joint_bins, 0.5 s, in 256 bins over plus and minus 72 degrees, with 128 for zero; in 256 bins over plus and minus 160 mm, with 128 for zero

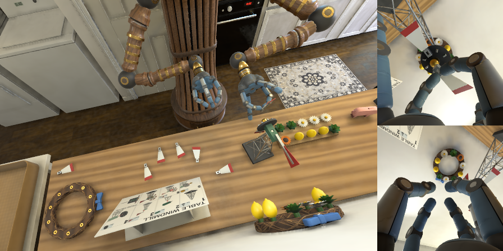R joints 54 48 -122 135 -49 -86 4, 618 -52 1039, 100 6 -1, -5 97 26, 32, tips 0 -26 178, 27 0 179, 0 26 179, -27 0 179. L joints 46 80 -117 131 -13 -94 21, 723 166 1047, 97 12 -20, -14 98 -12, 7, tips 0 13 163, 130 0 170, 0 -14 163, -141 0 161. Torso joints 334. Base. Camera 1099 -201 1754, -47 2 -88, 20 98 -9

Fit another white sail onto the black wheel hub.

128 128 128 128 128 128 128 42 128 128 128 128 128 128 128 128 128 128 128 128 119 133 126 116 120 127 122 0 128 128 128 128 128 128 128 128 128 128 128 128 129 128 128 128
